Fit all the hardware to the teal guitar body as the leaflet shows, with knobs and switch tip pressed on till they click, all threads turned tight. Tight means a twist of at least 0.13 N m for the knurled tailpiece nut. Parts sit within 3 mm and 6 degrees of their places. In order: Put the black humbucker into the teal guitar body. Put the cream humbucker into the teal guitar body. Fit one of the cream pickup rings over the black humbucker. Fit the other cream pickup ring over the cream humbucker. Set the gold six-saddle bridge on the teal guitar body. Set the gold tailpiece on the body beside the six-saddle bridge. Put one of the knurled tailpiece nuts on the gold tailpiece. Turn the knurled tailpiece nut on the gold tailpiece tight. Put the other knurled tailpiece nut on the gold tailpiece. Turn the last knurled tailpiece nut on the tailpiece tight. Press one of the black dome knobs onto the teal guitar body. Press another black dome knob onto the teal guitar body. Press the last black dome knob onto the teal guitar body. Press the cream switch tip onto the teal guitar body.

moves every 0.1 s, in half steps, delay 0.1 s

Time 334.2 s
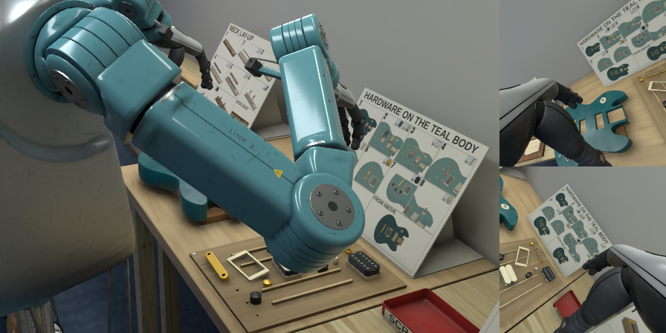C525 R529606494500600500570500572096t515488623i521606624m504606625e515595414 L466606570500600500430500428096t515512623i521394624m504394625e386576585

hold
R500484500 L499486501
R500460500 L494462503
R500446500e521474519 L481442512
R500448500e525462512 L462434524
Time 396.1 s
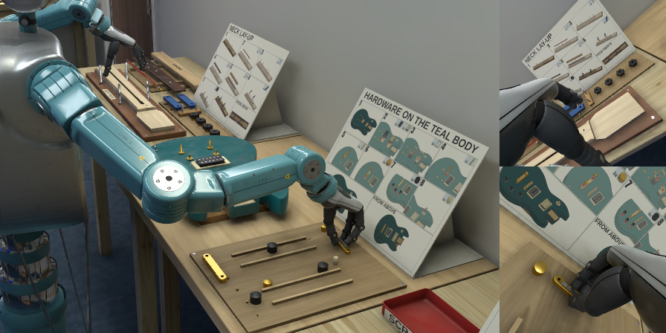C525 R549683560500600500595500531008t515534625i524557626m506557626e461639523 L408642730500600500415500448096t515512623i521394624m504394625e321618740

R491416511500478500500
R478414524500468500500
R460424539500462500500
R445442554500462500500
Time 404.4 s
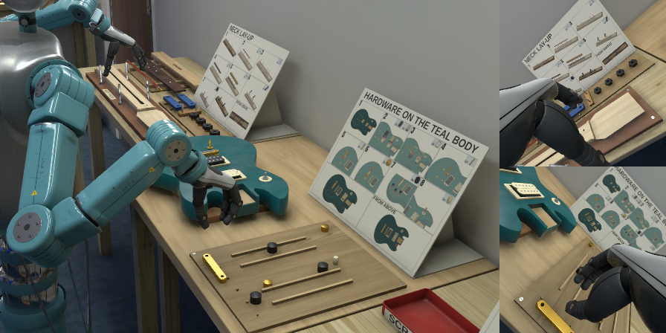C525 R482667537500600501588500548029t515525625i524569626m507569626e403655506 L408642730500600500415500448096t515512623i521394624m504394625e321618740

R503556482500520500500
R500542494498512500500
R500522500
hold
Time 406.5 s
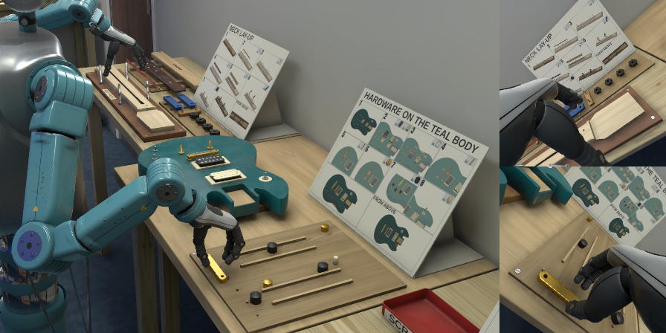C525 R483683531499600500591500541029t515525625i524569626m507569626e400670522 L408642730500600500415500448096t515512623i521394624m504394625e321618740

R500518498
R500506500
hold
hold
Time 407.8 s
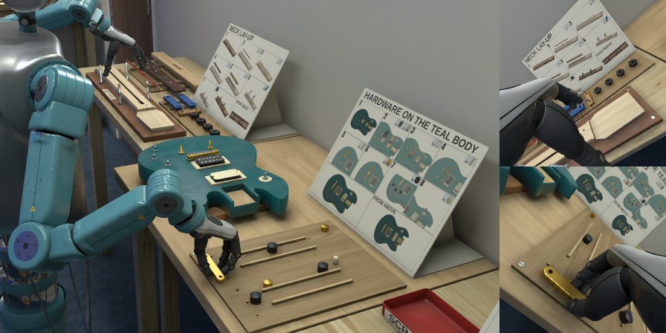C525 R483686531501600500591500541016t515528625i524559626m506559625e399670523 L408642730500600500415500448096t515512623i521394624m504394625e321618740

R500464500t501513497i499496499m500496499
R500436506500492500500i499494498m500495498
R497414516500478500500t501511497i499493498m500494498
R494410536500468500500t501512497i499492498m500493497e553460450
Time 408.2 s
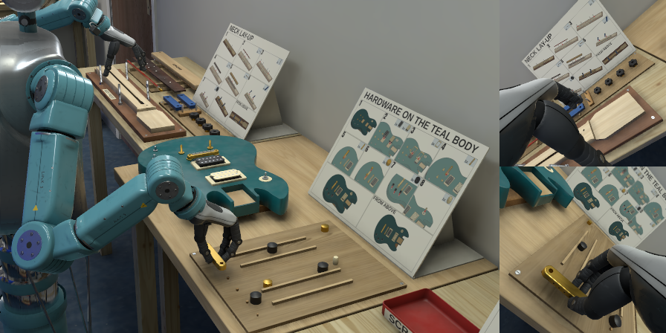C525 R482674533501600500588500547014t515531624i524559625m506559625e404667517 L408642730500600500415500448096t515512623i521394624m504394625e321618740

R492422563500466502500t501514496i499492497e551454451
R488442585500464502500e550462467
R487462599500464500500t501516495i499492497m499492497e551474485
R485478605502464500500
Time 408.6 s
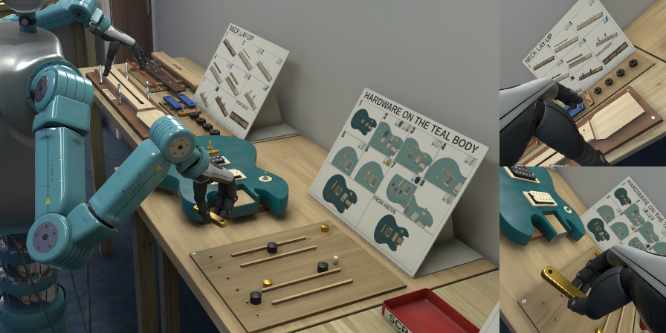C525 R480661549500600499573500568013t515531624i524559625m507559625e415659510 L408642730500600500415500448096t515512623i521394624m504394625e321618740

R485490607502464502500
R485496609502464502500
R485498609502464500500
R485500609502464500500
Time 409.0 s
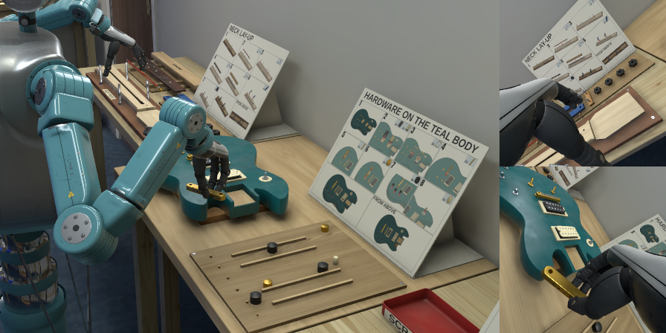C525 R478660572500600499552501585013t515531624i524559625m506559625e428653509 L408642730500600500415500448096t515512623i521394624m504394625e321618740

R485500611502464500500
R485500611504464500500
R485500609504464500500e589464538
R485500607502464500500e586488564
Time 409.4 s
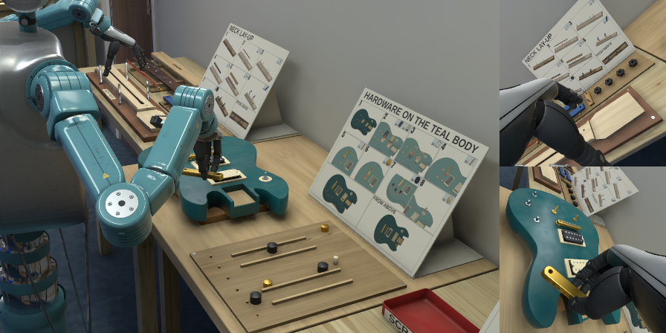C525 R475660595500600499528501596013t515531624i524559625m506559625e447644513 L408642730500600500415500448096t515512623i521394624m504394625e321618740

R487498607504466500500e576514589
R485498609504466500500e563532608
R483498609502464500500e554534621
R483498611502464500500
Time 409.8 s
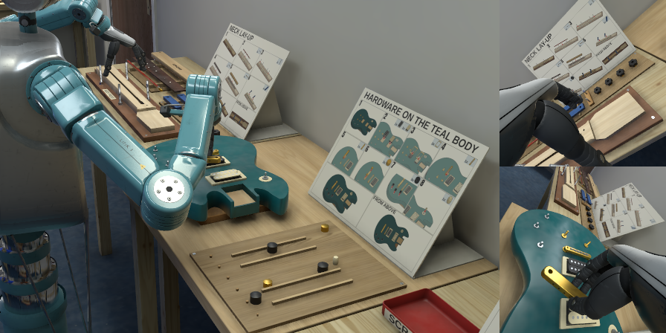C525 R472660618500600499503501600013t515531624i524559625m506559625e462648534 L408642730500600500415500448096t515512623i521394624m504394625e321618740

R485498611502464500500
R485498609502464500500
R483500607502464500500
R485500603502466500500
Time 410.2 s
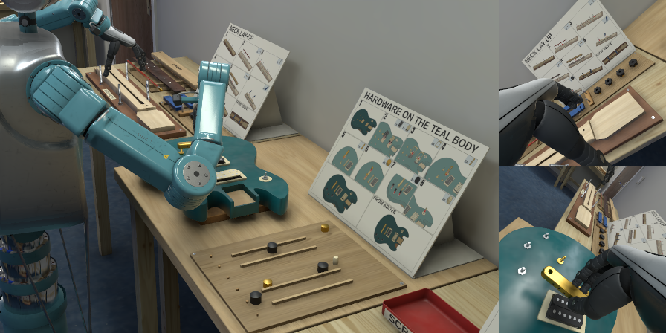C525 R469660641499600499476501597013t515531624i524559625m506559625e469650560 L408642730500600500415500448096t515512623i521394624m504394625e321618740

R486502593502470500500
R489510573502476500500
R493522545502486500500
R497524520502494500500
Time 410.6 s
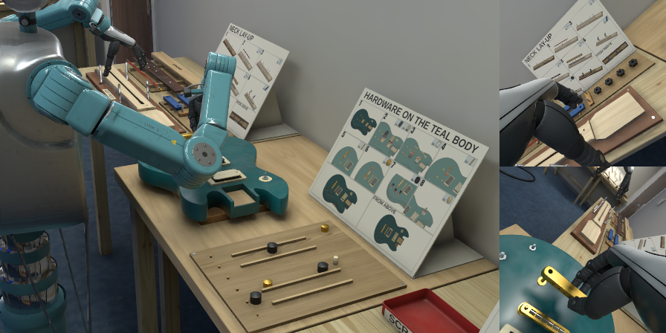C525 R467662657499600499459500591013t515531624i524559625m506559625e470648575 L408642730500600500415500448096t515512623i521394624m504394625e321618740

hold
hold
hold
hold
R502506498504500502500
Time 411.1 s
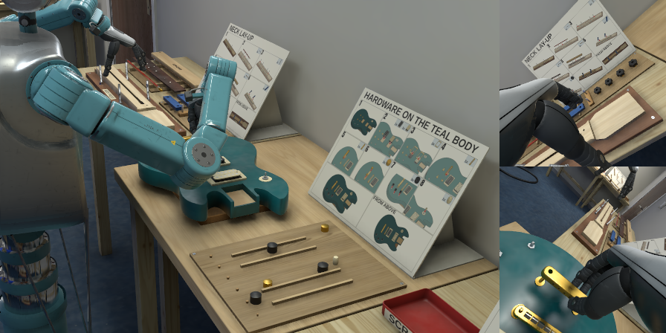C525 R467664658499600500458500591013t515531624i524559625m506559625e469649576 L408642730500600500415500448096t515512623i521394624m504394625e321618740

R502510498510500505500
R502514500508500505500
R500516500504500504500
R500510500502500502500
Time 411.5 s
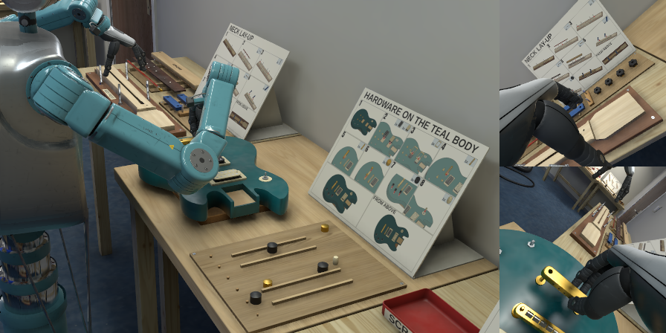C525 R468666658497600505459494591013t515531624i524559625m506559625e468652573 L408642730500600500415500448096t515512623i521394624m504394625e321618740

R500504500
hold
hold
R500508500t502516495i498491497m500491496
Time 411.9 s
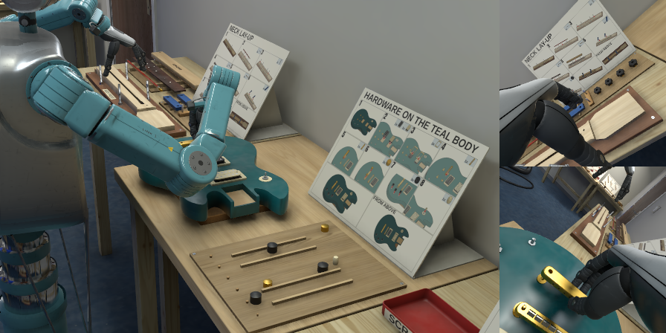C525 R468667658496600506459493591013t515531624i524559625m506559625e467652573 L408642730500600500415500448096t515512623i521394624m504394625e321618740

R500516500
R500522500
R500520500
R500512500
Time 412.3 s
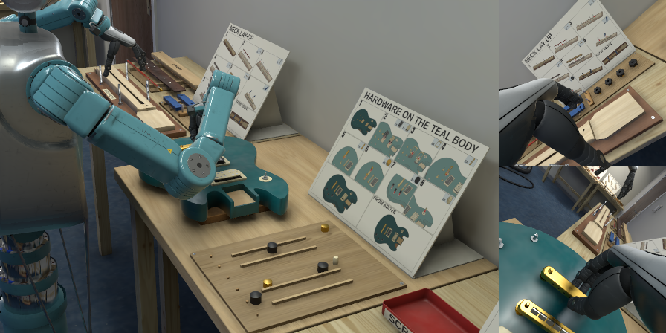C525 R468671658496600506459493591013t515531624i524558625m507559625e466654572 L408642730500600500415500448096t515512623i521394624m504394625e321618740

hold
hold
Rt501508498i499496499m499496498
Rt500499500i500499500m500499500
Ri500501500m500501500
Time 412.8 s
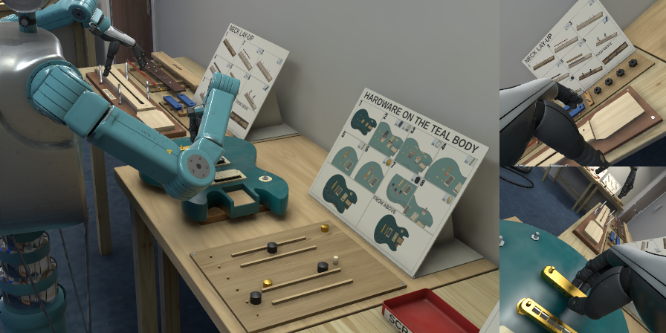C525 R468672658496600506459493591014t515530624i524559626m507559625e466654572 L408642730500600500415500448096t515512623i521394624m504394625e321618740

Rt500498500i500502500m500502500
Rt500498500i500502500m500502500
Rt500498500i500503500m500503500
Rt500497500i500506500m500506500
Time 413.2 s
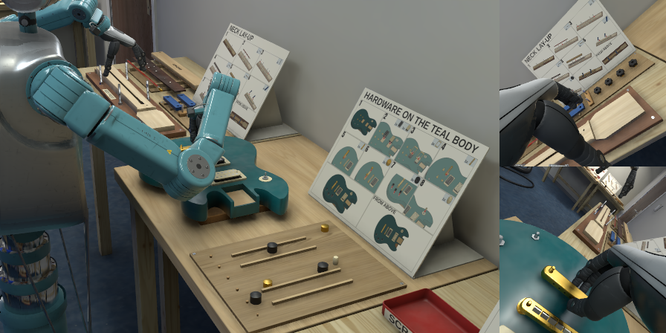C525 R468672658496600506459493591018t515528625i524561626m507561626e466654572 L408642730500600500415500448096t515512623i521394624m504394625e321618740

hold
hold
hold
hold
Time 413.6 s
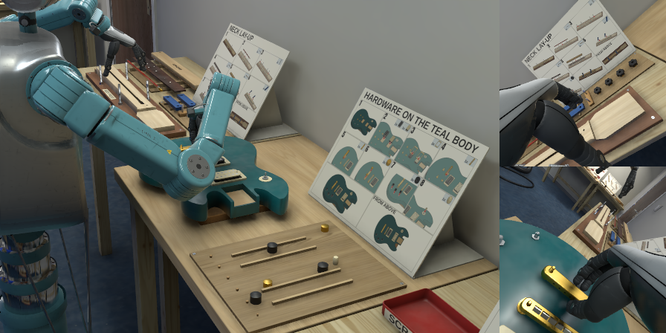C525 R468672658496600506459493591026t515526624i524567626m507567626e466654572 L408642730500600500415500448096t515512623i521394624m504394625e321618740

R500498500
hold
Rt501501500
Rt501502500
hold
Rt500501500
R500486498t500498500i499502500m500502500
R502460498500502500500
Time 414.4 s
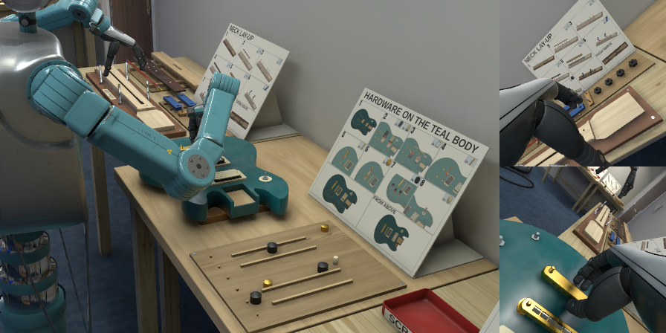C525 R468671658496600506459493591025t515527624i524567626m507567626e466654572 L408642730500600500415500448096t515512623i521394624m504394625e321618740

R517446483500506500500i500502500
R541448457498512500500t500499500
R562464436498516500500
R573482423498518500500
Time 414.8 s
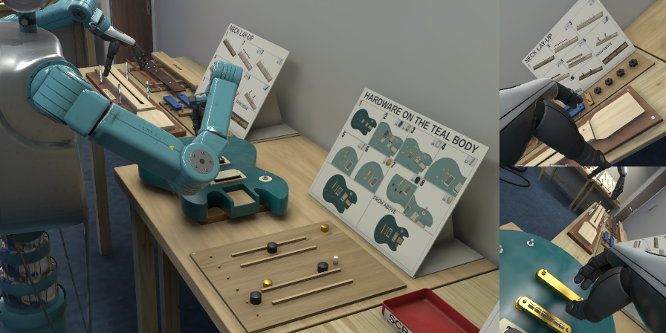C525 R473661652497600505464494593029t515525624i524569626m507569626e470649566 L408642730500600500415500448096t515512623i521394624m504394625e321618740

R577496419498518500500
R577500419498518500500
R577500419498516500500
R579500421496516500500
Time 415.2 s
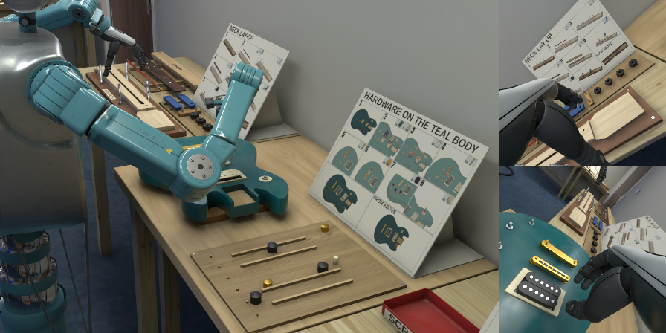C525 R489660634497600505477495597029t515525624i524569626m507569626e470646552 L408642730500600500415500448096t515512623i521394624m504394625e321618740

R577500419496518498500
R577500419498518498500
R577500419498518498500
R577500421496518500500
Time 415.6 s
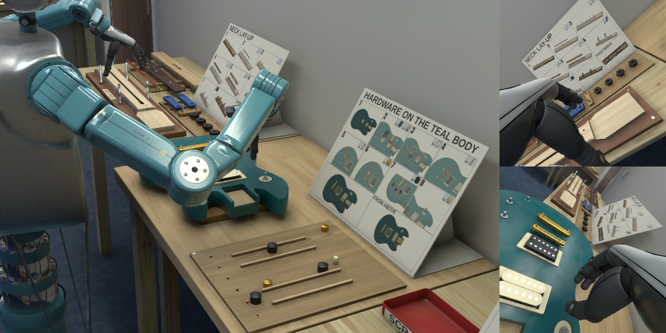C525 R505660616498600504489496599029t515525624i524569626m507569626e470642542 L408642730500600500415500448096t515512623i521394624m504394625e321618740

R577500419496518500500
R579500419498518498500
R579500419498518498500
R577500421498518498500
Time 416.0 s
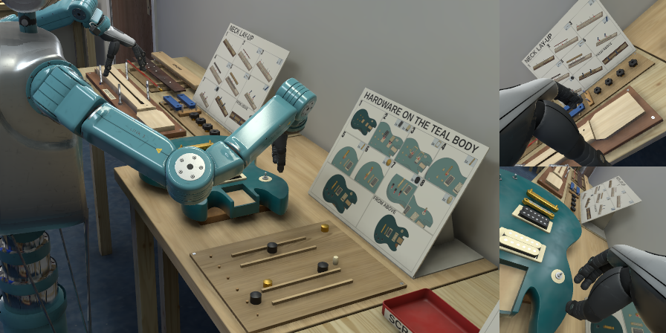C525 R522660598498600502503498600029t515525624i524569626m507569626e470637537 L408642730500600500415500448096t515512623i521394624m504394625e321618740

R575506421496518498500
R575518421496518496500
R566536432498516496500
R549556451498514498500
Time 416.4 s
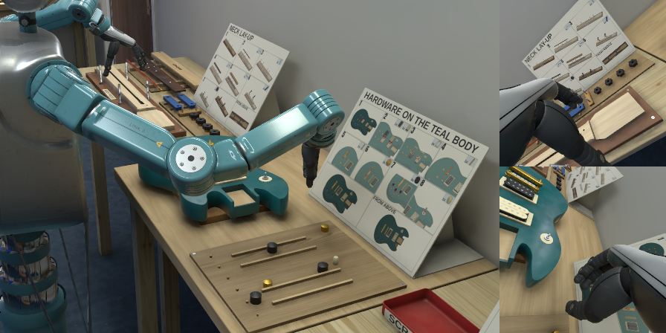C525 R535662583499600501514499599029t515525624i524569626m507569626e472633537 L408642730500600500415500448096t515512623i521394624m504394625e321618740

R528564472498512498500
R513558489498508498500
R504540496498506498500
R500518500
